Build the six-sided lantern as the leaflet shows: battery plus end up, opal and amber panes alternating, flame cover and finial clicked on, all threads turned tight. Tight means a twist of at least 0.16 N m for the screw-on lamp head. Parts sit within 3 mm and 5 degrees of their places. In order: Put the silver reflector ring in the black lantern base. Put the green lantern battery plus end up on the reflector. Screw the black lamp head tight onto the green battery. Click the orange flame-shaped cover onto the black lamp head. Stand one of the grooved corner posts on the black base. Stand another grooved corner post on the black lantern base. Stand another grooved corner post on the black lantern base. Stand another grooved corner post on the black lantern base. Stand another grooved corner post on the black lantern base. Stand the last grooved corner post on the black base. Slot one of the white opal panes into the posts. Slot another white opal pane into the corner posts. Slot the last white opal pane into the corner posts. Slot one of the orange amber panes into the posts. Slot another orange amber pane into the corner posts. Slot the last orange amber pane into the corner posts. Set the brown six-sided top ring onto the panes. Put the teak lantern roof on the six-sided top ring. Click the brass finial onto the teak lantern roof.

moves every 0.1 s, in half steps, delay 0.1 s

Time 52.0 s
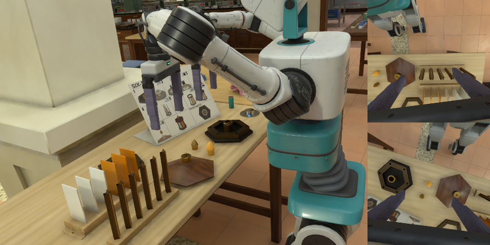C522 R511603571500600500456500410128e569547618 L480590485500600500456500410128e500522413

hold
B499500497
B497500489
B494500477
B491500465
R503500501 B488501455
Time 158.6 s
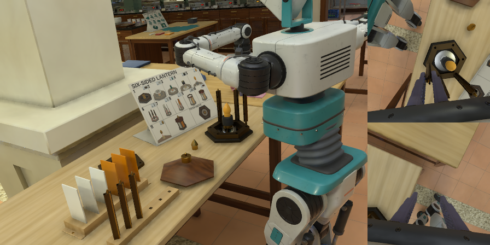C522 R615632650500600500595500468061e688570635 L552622612500600500401500516017e497560562

hold
L498504501
L500508500
L500510500
L500510500
L500510500
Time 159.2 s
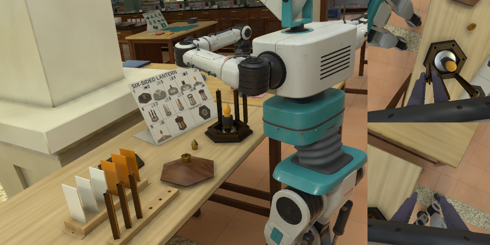C522 R615632650500600500595500468061e688570635 L552624612500600500401500516017e497561562

L500510500
L500508500
L500510500
L500510500
L500508500
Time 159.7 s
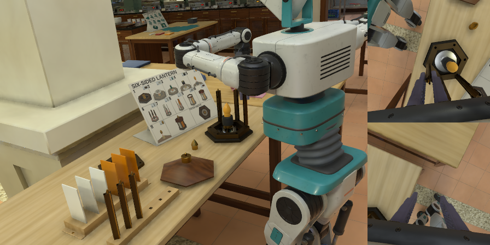C522 R615632650500600500595500468061e688570635 L552627612500600500401500516017e497563562

L500508500
L500508500
L500506500
hold
hold
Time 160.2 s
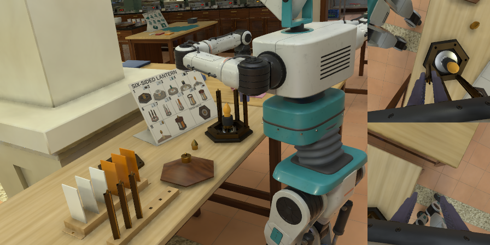C522 R615632650500600500595500468061e688570635 L552628612500600500401500516017e497564562

L500500500500500500515
hold
hold
hold
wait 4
L500478500
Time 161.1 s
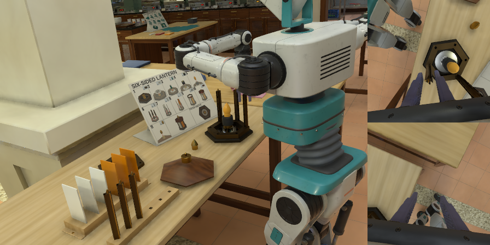C522 R615632650500600500595500468061e688570635 L552628612500600500401500516032e497564562

L499456498
L498434496
L494424492500500500503
L476430474500494500500
L458444449500486500500e460466457
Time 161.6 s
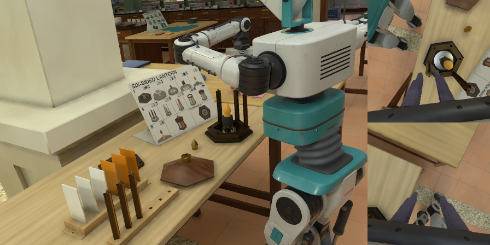C522 R615632650500600500595500468061e688570635 L550612609500600500401500514035e495556559

L440460424500472500500e437474432
L429474410500458500500e429484416
L424488403497448499500
L423498402497440499500
L423506402497438499500
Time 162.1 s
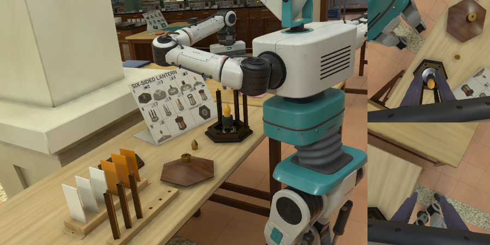C522 R615632650500600500595500468061e688570635 L531605586500600501403500474035e476553535

L424512401497438499500
L425518403497438499500
L425524403498436501500
L425526403496436502500
L425526403496438500500
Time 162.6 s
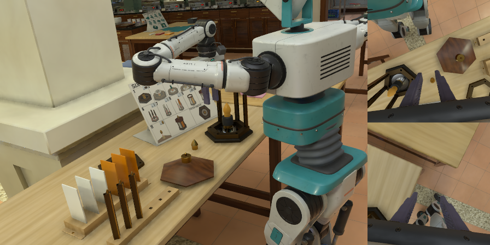C522 R615632650500600500595500468061e688570635 L510610559500600501434501425035e467558500

L425522403497438499500
L426518400498438501500
L428510399498438501500
L428502399498438501500
L428494399498438501500
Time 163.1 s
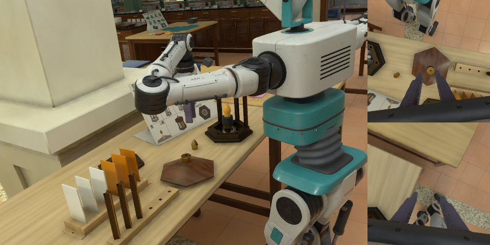C522 R615632650500600500595500468061e688570635 L493614535501600501481501402035e473565468

L430488398498438501500
L430484398498438501500e569522421
L430484398498438501500e566524438
L432488397497438499500e560510445
Re500500500 L432492397497438499500e563484450
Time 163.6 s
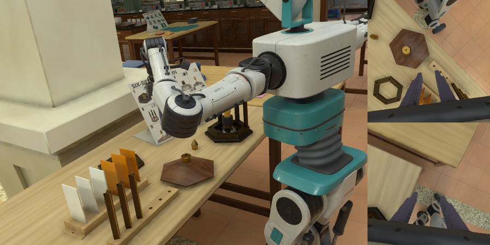C522 R615632650500600500595500468061e688570635 L472610505501600501544501410035e495572439

Re501502502 L431496396496438502500e565464456
L431500396497442504500e564448463
L432512397499452503500e556444474
L434524403498462501500e537462485
L450542426498476501500e519484493
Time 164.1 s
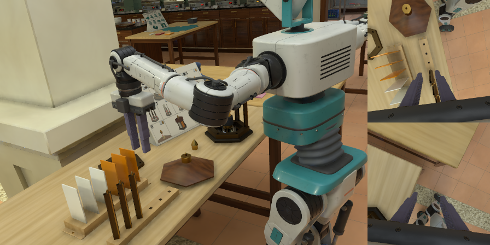C522 R615632650500600500595500468061e688570635 L454612477501600501581499441035e510560430

L468558455499490503500e514502493
L483568479
L493572494
L499560498498500501500
L500540500
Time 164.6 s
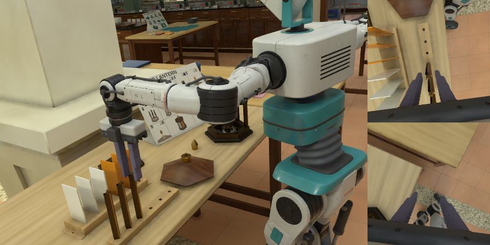C522 R615632650500600500595500468061e688570635 L450629471501600500584500445035e512561430

L500520500
hold
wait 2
L500498500500500500466
hold
hold
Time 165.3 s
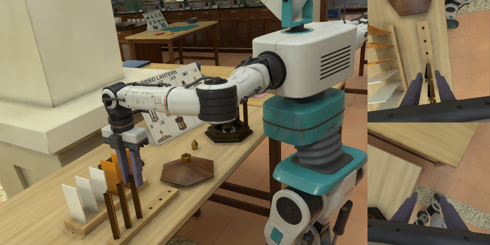C522 R615632650500600500595500468061e688570635 L450632471500600500584500445035e512561430

hold
hold
hold
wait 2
L500480500
L499458503
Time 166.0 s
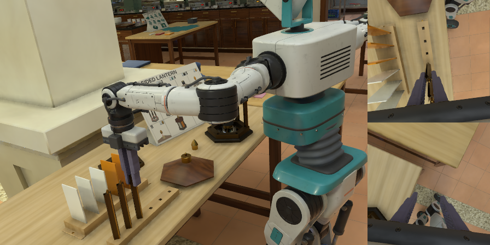C522 R615632650500600500595500468061e688570635 L450630471500600500584500445017e512560430

L503446512
L509444529500504500500
L518450562500516500500e473504513
L528462593500530500500e457512520
L532474611500546500500e445512528
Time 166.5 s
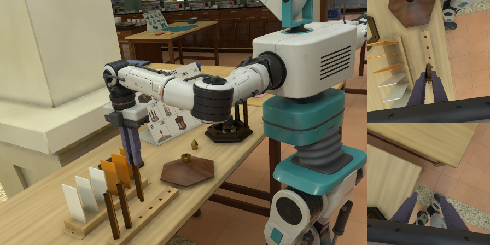C522 R615632650500600500595500468061e688570635 L454617484500600500576500436017e507561432

L535484616502558499500e436516537
L537492615501564497500
L535494616502566499500
L535498616500566500500
L535500616500566500500
